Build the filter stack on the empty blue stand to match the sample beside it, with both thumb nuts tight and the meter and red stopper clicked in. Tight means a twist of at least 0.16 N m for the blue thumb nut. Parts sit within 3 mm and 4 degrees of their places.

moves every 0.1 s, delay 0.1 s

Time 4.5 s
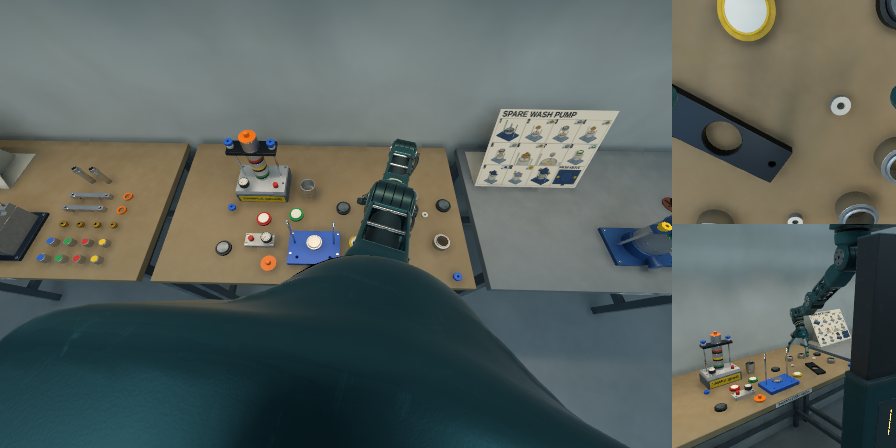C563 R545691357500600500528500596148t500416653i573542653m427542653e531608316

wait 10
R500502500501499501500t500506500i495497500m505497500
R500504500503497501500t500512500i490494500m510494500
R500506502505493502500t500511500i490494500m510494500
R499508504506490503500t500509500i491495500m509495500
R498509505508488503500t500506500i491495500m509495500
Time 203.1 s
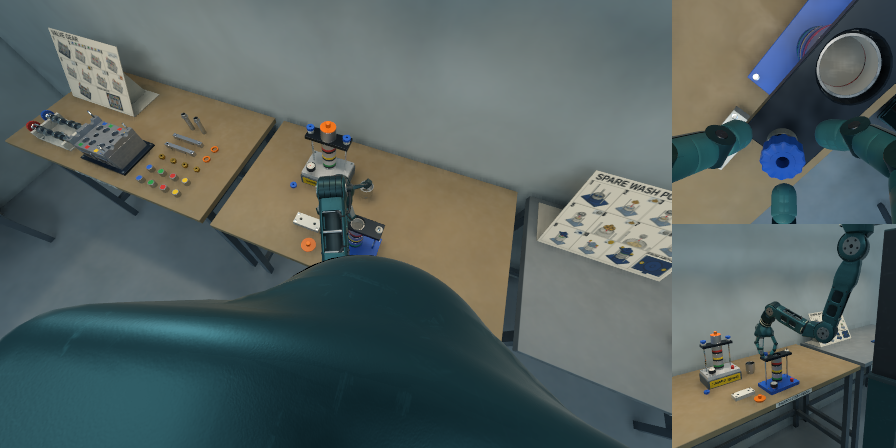C563 R506680352500600500480500402050t500467652i528516652m471517652e507643272

hold
R500501500t500504500i496497500m504498500
hold
hold
Rt500504500i496497500m504498500
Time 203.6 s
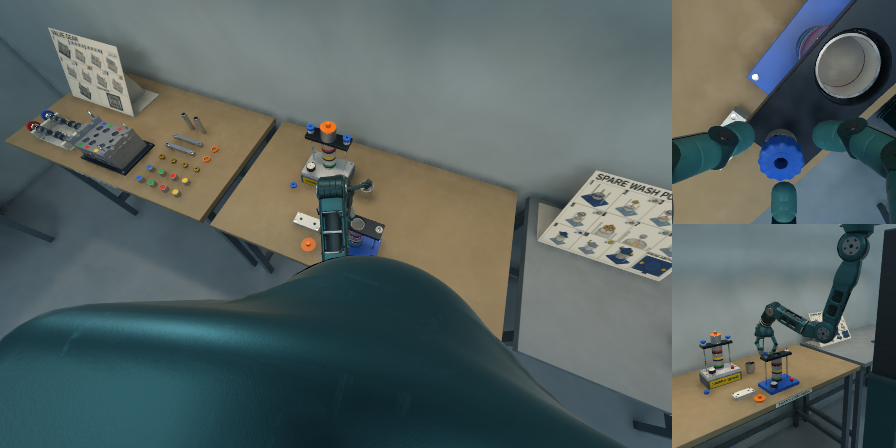C563 R506680352500600500480500402044t500470652i526515653m473516652e507643272

Ri496497500m504498500
Rt500504500i496497500m504498500
Rt500504500i496497500m504498500
Ri496497500m504498500
Rt500504500i496497500m504498500
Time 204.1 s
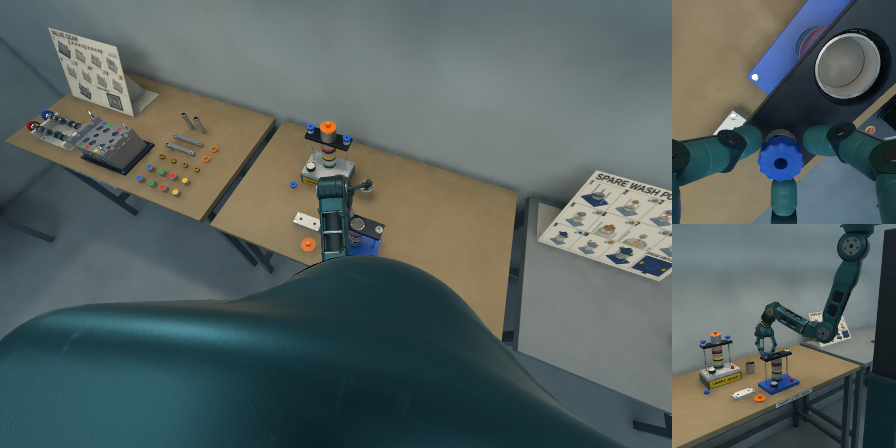C563 R506680352500600500480500402032t500475652i520512653m478513652e507643272

Rt500499500i495497500m504498500
Ri498499500m504498500
Rt500503499i496497498m503498499
Rt500511496i487492492m512493493
Rt500518492i478487486m521488487
R500500500500511500500t500519491i476486484m523487485
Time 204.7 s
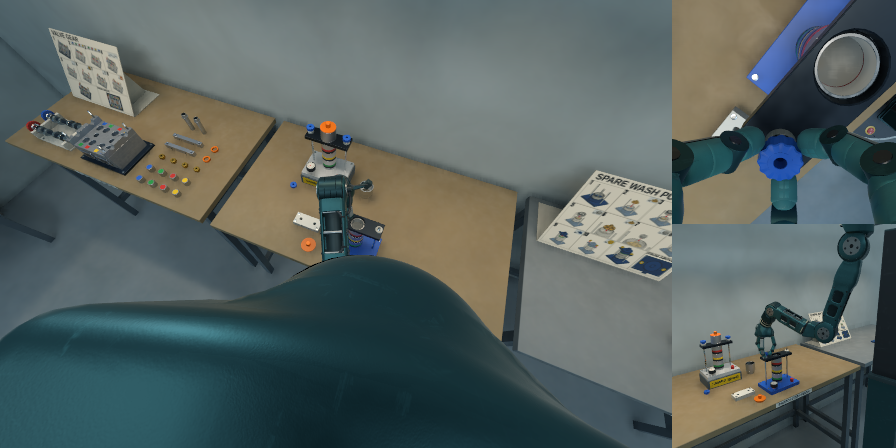C563 R506680352500600500480500402025t500477652i516509653m482510652e507643272

R500499500500530500500t500516493i480488488m519489489
R500499500500543500500t500513495i484491491m515491492
R500499501500547500500t500514494i484491491m517490491
R500499501500548499500t500516493i481490489m519489489
R501499501500549499500t500518492i479488487m522488487
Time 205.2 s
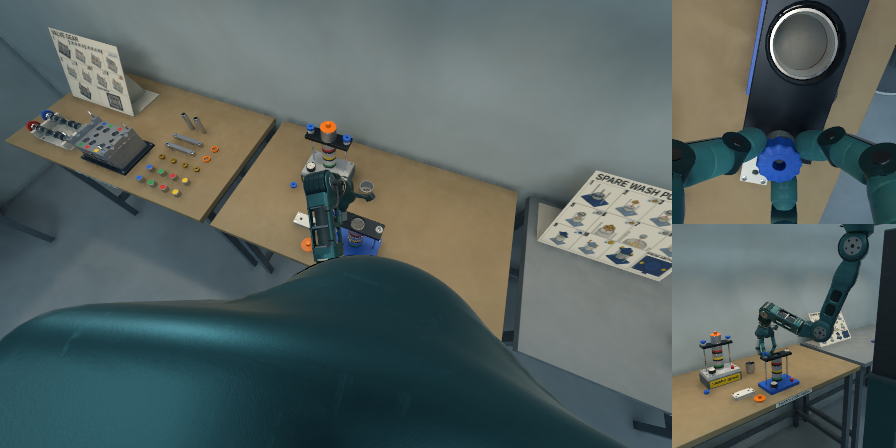C563 R506680352499600500431500428023t500478652i515509652m483510652e504641276

R501499501500538500500t500519491i479488486m523487486
R502499502500518500500i480489487m522487486
Ri479489487m523487486
hold
hold
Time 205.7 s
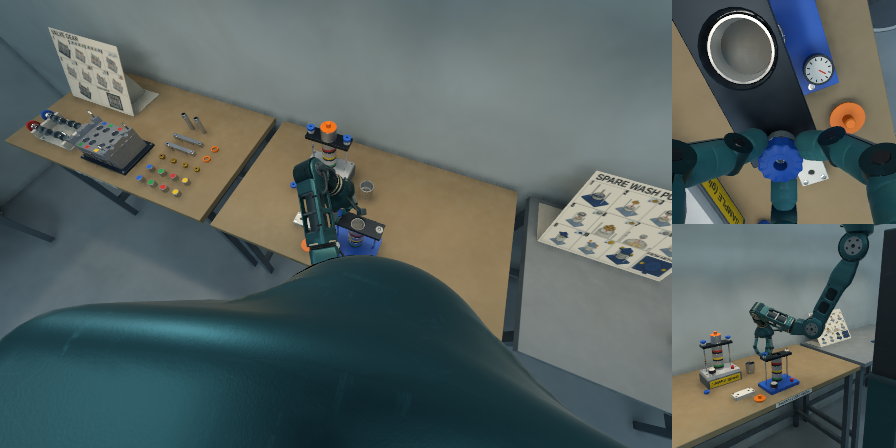C563 R506680352500600500404500472022t500479651i515509652m483510652e502638284

R501499500500515500500
R502499500500527500500
R502499500500520500500
Ri477488486
Rt500517492i477488486m523487486
